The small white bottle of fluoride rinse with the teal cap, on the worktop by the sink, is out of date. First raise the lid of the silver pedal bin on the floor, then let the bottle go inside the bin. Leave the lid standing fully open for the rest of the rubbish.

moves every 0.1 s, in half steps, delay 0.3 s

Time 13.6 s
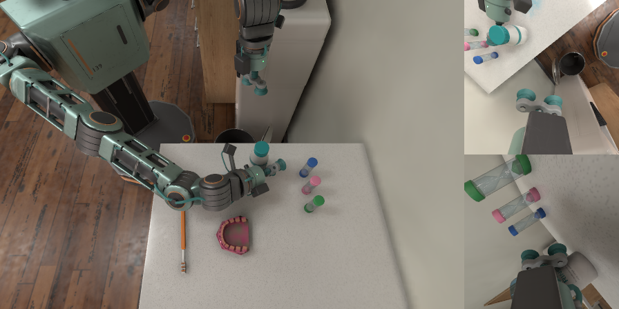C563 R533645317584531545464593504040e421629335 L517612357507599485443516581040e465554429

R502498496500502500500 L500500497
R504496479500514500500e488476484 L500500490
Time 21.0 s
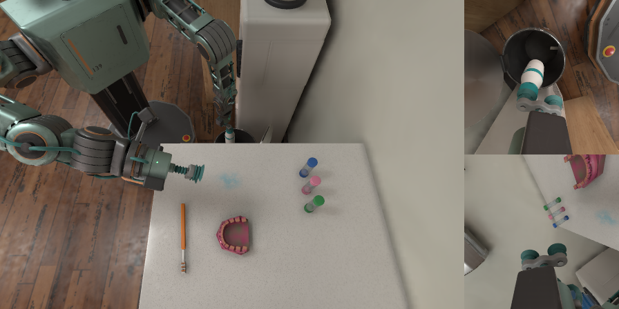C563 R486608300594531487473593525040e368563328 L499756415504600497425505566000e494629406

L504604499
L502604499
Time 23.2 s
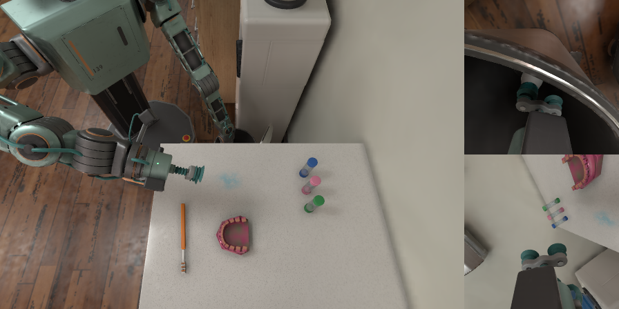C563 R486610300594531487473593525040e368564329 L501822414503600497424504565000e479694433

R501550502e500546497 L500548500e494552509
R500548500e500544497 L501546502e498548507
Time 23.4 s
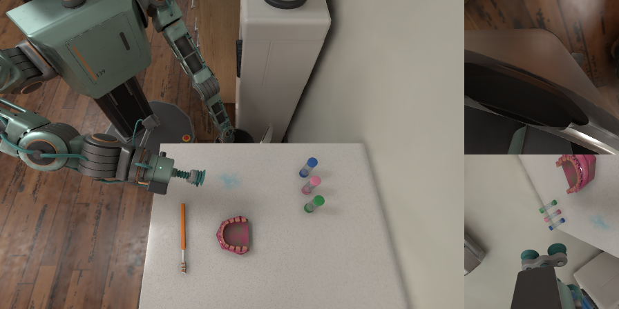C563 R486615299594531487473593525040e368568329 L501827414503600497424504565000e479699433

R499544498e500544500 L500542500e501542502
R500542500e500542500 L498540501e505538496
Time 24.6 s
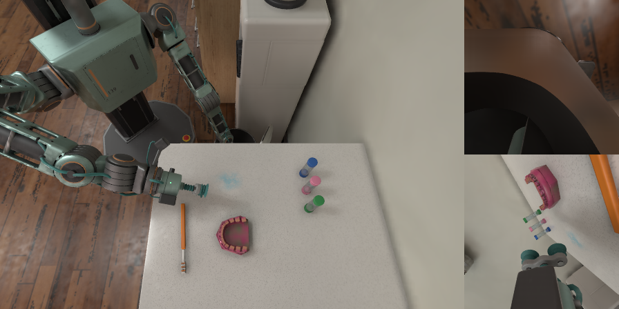C563 R486636300594531487473593525040e368591329 L502848414503600497424504565000e479721433

hold
hold
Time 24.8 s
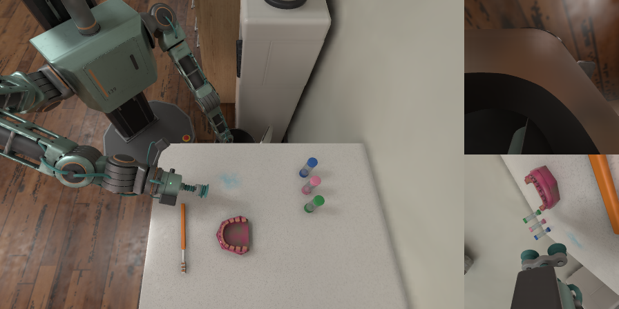C563 R486636300594531487473593525040e368591329 L502848414504600496424506565000e479721432

L498500501
hold
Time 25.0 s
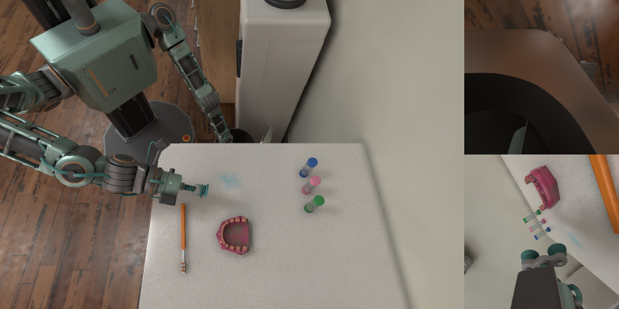C563 R486636300594531487473593525040e368591329 L502848414504600496424506565040e479721432

L498496501
L500472500
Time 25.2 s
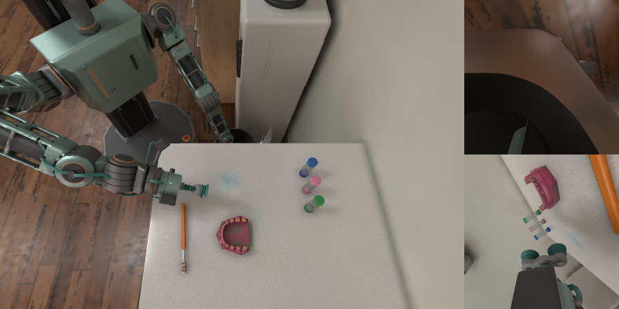C563 R486636300594531487473593525040e368591329 L502848414503600497424505565040e479721432

L502442499e543424443
L502416499e549400436
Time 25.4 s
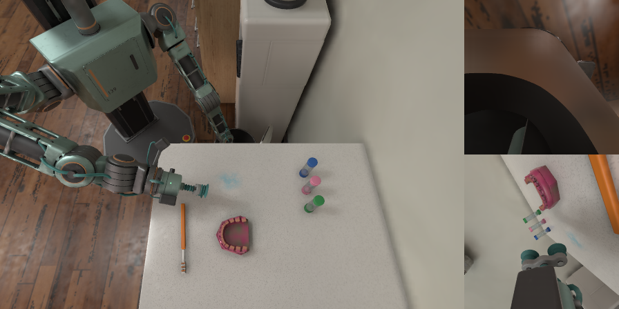C563 R486636300594531487473593525040e368591329 L501847414503600497424504565040e480720432

L500400500e545390436
L500394500e535388444
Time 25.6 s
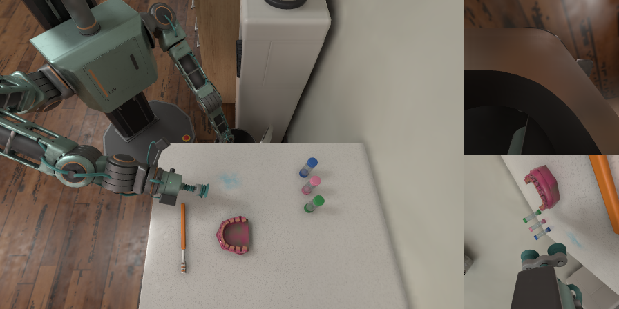C563 R486636300594531487473593525040e368591329 L502843414503600497424504565040e481717429

L500394500e528392454
L500394500
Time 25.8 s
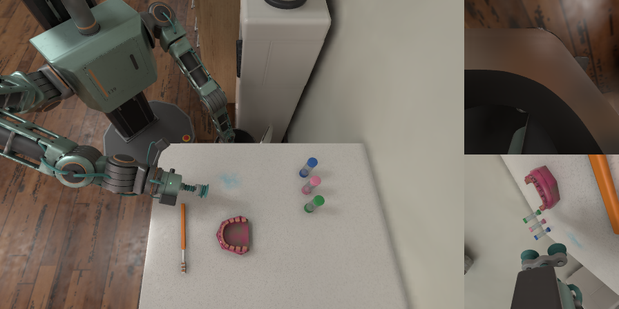C563 R486636300594531487473593525040e368591329 L501833414503600497424504565040e487706422

L500394500
L501394502
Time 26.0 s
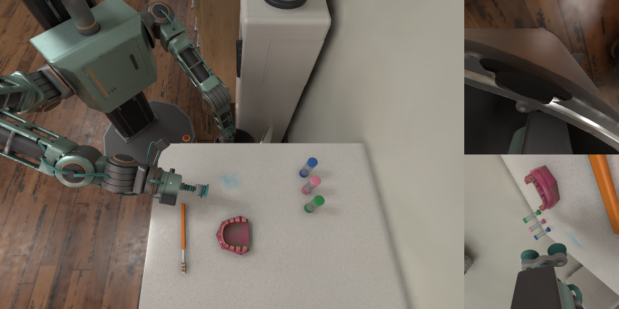C563 R486636300594531487473593525040e368591329 L501822414503600497424505565040e491694415

L498394501
L489398506
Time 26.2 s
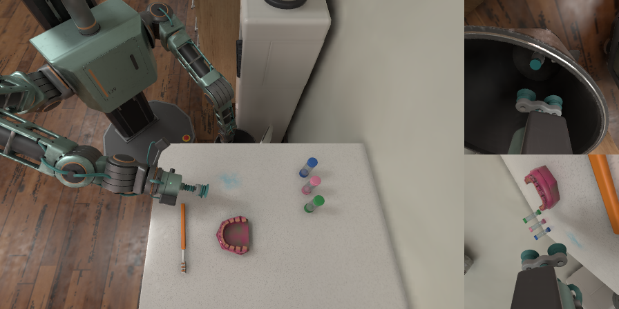C563 R486636300594531487473593525040e368591329 L501807414503600497424504565040e494676409

L477402512
L466410518
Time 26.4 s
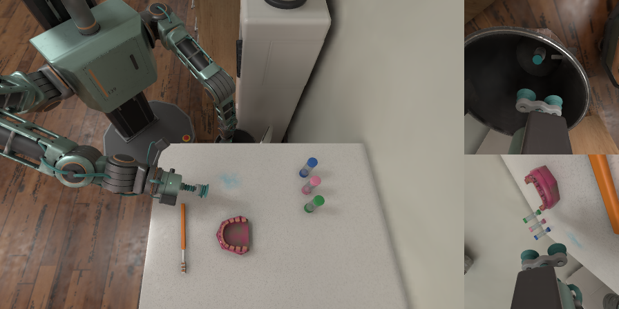C563 R486636300594531487473593525040e368591329 L501798414503600497424504565040e494670408

L460420520
L463434518e485438496
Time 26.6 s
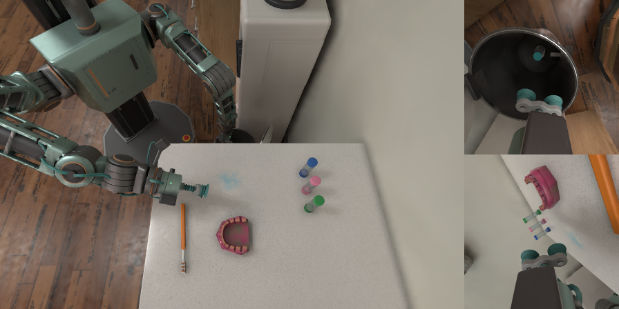C563 R486636300594531487473593525040e368591329 L498784415503600497424504565040e493654405

L472452513e490452500
L486474508e497474502
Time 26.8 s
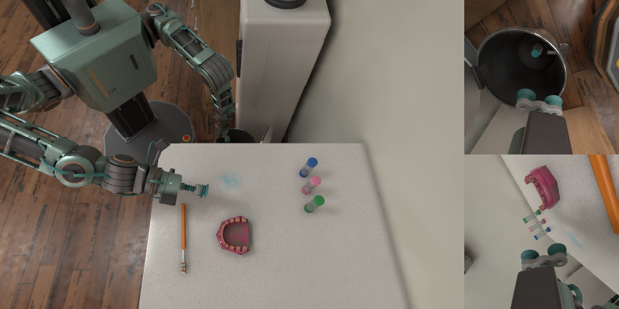C563 R486636300594531487473593525040e368591329 L495777417503600497424504565040e493649405

L497492502500498500500
hold
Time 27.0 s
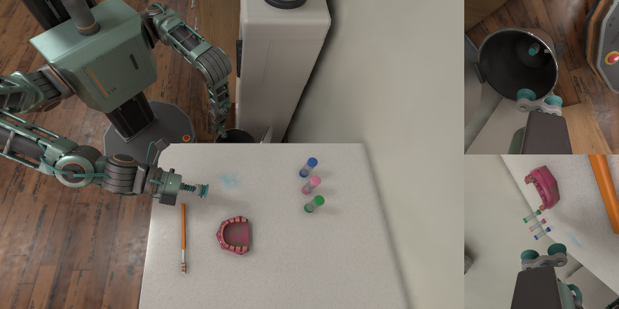C563 R486636300594531487473593525040e368591329 L491770419503600497424504565040e491642404

hold
hold
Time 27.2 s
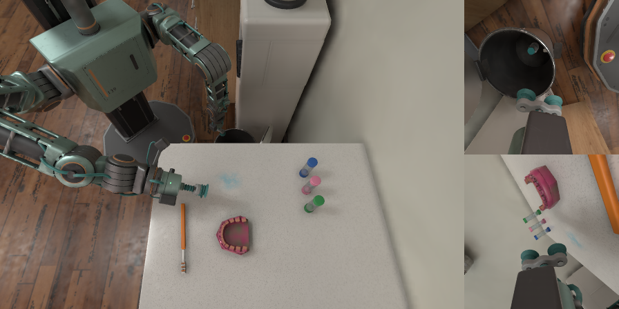C563 R486636300594531487473593525040e368591329 L490768420503600497424504565040e490639404

hold
hold
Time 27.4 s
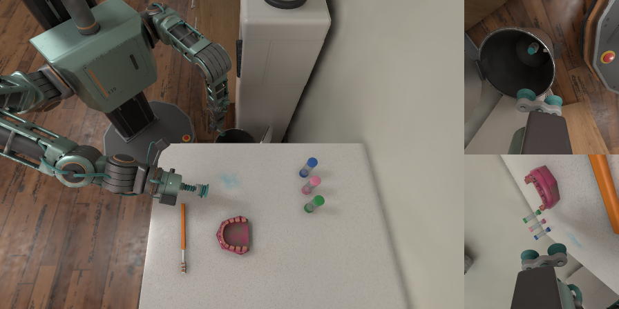C563 R486636300594531487473593525040e368591329 L490768420503600497424504564040e490639404

hold
hold
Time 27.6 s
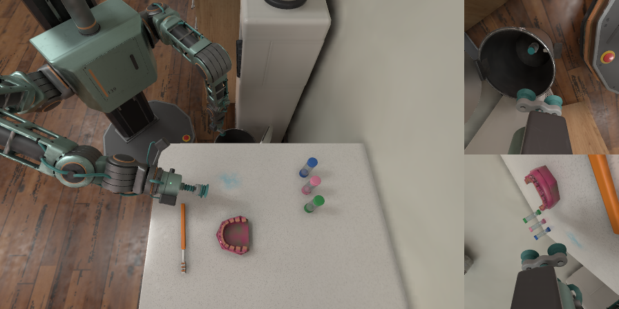C563 R486636300594531487473593525040e368591329 L490768420503600497424504564040e490639405

hold
hold
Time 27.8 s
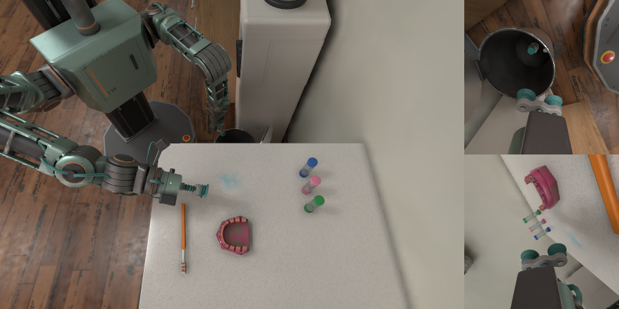C563 R486636300594531487473593525040e368591329 L490768420503600497424504564040e490639405

hold
hold
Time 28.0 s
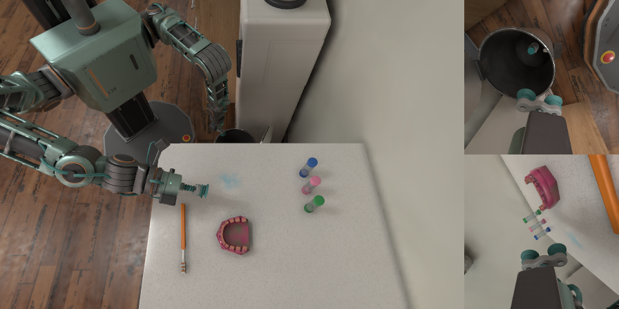C563 R486636300594531487473593525040e368591329 L490768420503600497424504564040e490639405

done
